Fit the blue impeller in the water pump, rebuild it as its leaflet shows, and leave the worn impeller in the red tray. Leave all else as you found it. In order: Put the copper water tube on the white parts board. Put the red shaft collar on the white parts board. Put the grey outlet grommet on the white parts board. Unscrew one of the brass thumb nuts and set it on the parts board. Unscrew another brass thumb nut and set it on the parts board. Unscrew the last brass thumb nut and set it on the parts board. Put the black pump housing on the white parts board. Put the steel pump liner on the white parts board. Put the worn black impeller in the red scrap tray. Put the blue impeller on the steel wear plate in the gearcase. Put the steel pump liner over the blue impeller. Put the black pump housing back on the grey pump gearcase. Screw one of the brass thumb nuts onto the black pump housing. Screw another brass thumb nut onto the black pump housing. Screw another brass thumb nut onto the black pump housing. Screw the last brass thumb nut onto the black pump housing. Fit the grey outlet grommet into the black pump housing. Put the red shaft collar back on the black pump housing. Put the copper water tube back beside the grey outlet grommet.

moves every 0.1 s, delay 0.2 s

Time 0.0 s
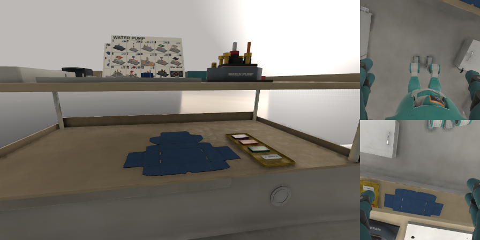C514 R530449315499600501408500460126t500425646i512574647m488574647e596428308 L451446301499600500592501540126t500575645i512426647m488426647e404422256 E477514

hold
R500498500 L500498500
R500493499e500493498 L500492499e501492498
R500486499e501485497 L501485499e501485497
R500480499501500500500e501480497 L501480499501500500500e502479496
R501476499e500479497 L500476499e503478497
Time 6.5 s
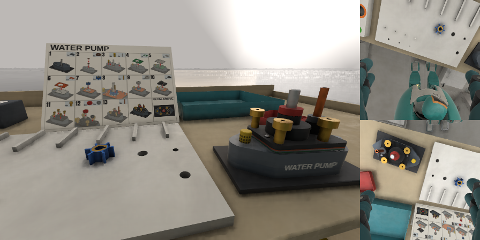C518 R519451311499600501412499452126t500425646i512574647m488574647e585429303 L442448289499600500587501549126t500575645i512426647m488426647e409423232 E471518

R502504502499503500500
R505509505499508501500
R509514507498515502500e513512501
R513520509497521503500e517517501
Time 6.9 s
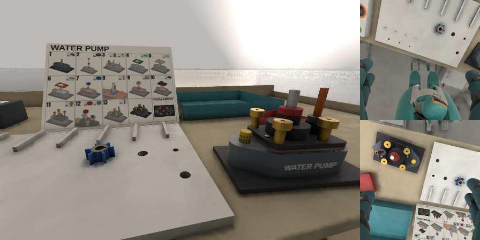C518 R520452312499600500411499455126t500425646i512574647m488574647e585429303 L442448289499600500587501549126t500575645i512426647m488426647e409423232 E471518

R516525510497526503500e522518498
R519529511496530502500e525519495
R522530510496534501500e528519492
R526533508496538500500e530519488
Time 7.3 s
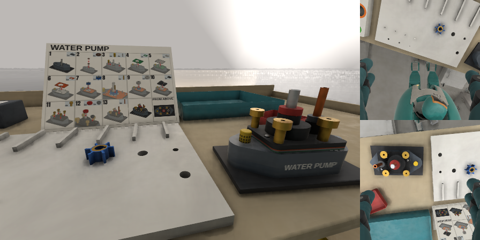C518 R527463317494600496400493494126t500425646i512574647m488574647e596438302 L442447289499600500587501549126t500575645i512426647m488426647e409423232 E471518

R529532506497541500500e533515481
R530533504497542499500e530512479
R530530502498540497500e527509478
R530528499499539496500e525504475
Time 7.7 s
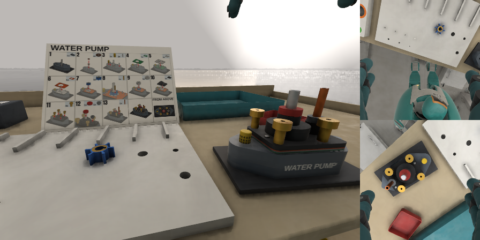C518 R537477319491599495412494546126t500425646i512574647m488574647e606444297 L442448289500600500587501549126t500575645i512426647m488426647e409423232 E471518

R528525497499537496500e521500475
R526521496500534496500
R523517495500530496500
R520513495501525496500
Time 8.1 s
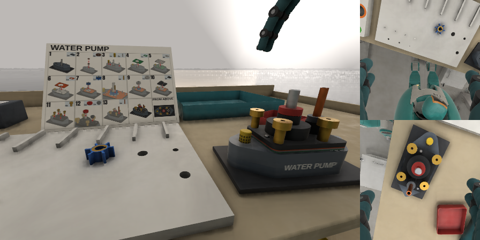C518 R550488319494600497452499588126t500425646i512574647m488574647e617446287 L442448289499600500587501549126t500575645i512426647m488426647e409423232 E471518

R516511496501520496500
R511507496501514497500e503494490
R506504498500508498500e501494493
Re500496497
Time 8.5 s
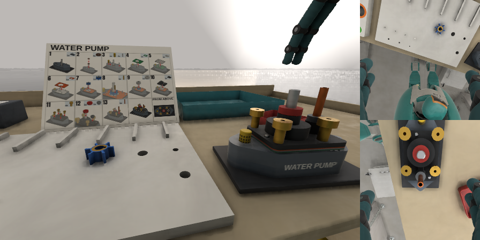C518 R558494317499600500486500599126t500425646i512574647m488574647e622444278 L442447289499600500587501549126t500575645i512426647m488426647e409423232 E471518

R500501500
hold
hold
R500506500t500503500i500497500m500497500
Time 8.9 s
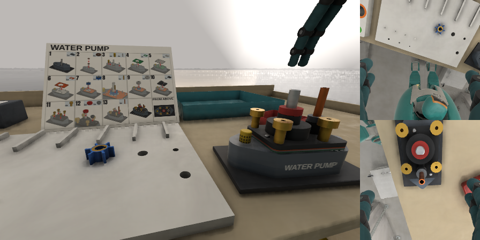C518 R559495317500600500490500600126t500425646i512574647m488574647e622442276 L442447289499600500587501549126t500575645i512426647m488426647e409423232 E471518

R500511500t500512500i500489500m500489500
R501511499i500488500m500488500
R500509500t500510499i500489499m500489499
R500505500t500507499i500490499m500490499
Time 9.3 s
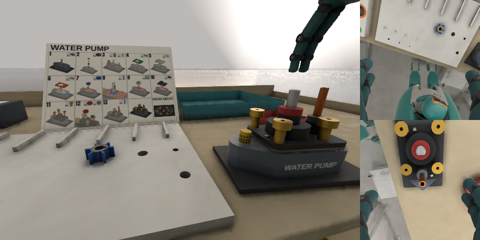C518 R560498317500600500490500600111t500435646i512564647m488564647e622442276 L442448289499600500587501549126t500575645i512426647m488426647e409423232 E471518

Rt500506500i500489500m500489500
Rt500506500i500488500m500488500
Rt500506500i500487500m500487500
Rt500508500i500488500m500488500
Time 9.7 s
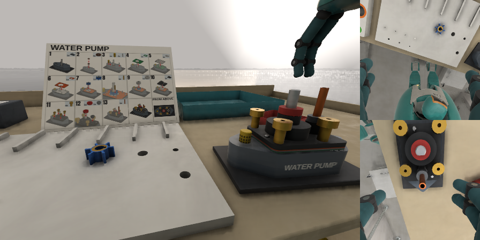C518 R560500317500600500490500600090t500443646i512550647m488550647e622442276 L442448289499600500587501549126t500575645i512426647m488426647e409423232 E471518

Rt500508500i500488500m500488500
Rt500509500i500488500m500488500
Rt500509500i500488500m500488500
Rt500509500i500488500m500488500
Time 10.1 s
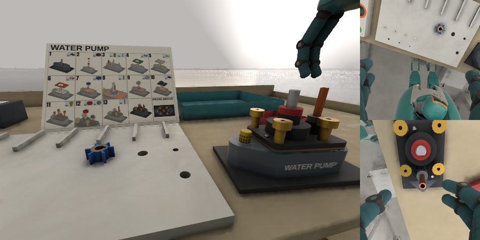C518 R560500317500600500490500600066t500453646i512536647m488536647e622442276 L442448289499600500587501549126t500575645i512426647m488426647e409423232 E471518

Rt500511500i500488500m500488500
Rt500512500i500495500m500495500
Rt500512500i500495500m500495500
Rt500512500i500496500m500496500
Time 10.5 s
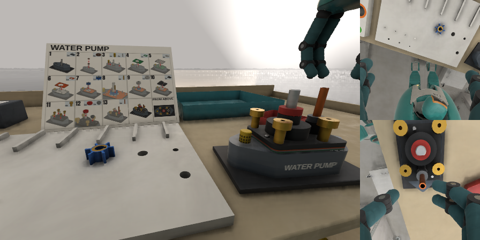C518 R560500317500600500490500600043t500463646i512523647m488523647e622442276 L442448289499600500587501549126t500575645i512426647m488426647e409423232 E471518

Rt500505499i500497499m500497499
Rt500516494i500485495m500485495
Rt500505500i500499500m500499500
Rt500512497i500492498m500492498
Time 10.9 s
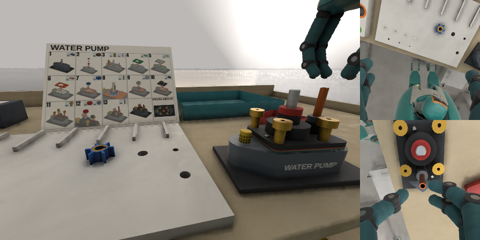C518 R560500317500600500490500600021t500478644i512517645m488517645e622442276 L442448289499600500587501549126t500575645i512426647m488426647e409423232 E471518

R500503500t500496502i500505502m500505502
R499509500t500496502i500505502m500505502
R499513500501500500500i500506502m500506502
R499514500
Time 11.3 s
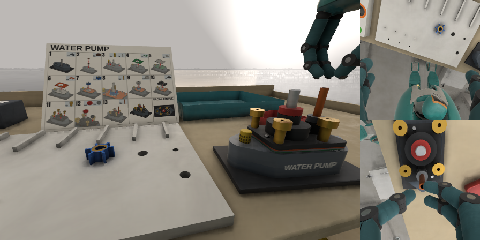C518 R559502317500600500490500600017t500482644i512516646m488516646e622442276 L442448289499600500587501549126t500575645i512426647m488426647e409423232 E471518

R500514500
R500514499
R500510499
R500505500
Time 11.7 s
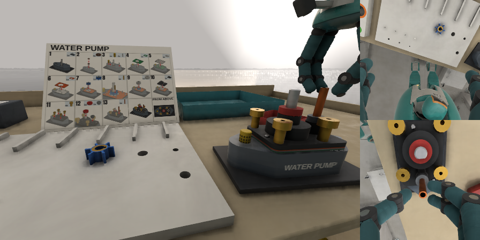C518 R559507317500600501490499600022t500480645i512519647m488519647e622442277 L442448289499600500587501549126t500575645i512426647m488426647e409423232 E471518

hold
hold
Rt500502500i500498500m500497500
Rt500505500i500495500m500495500
Rm500495500
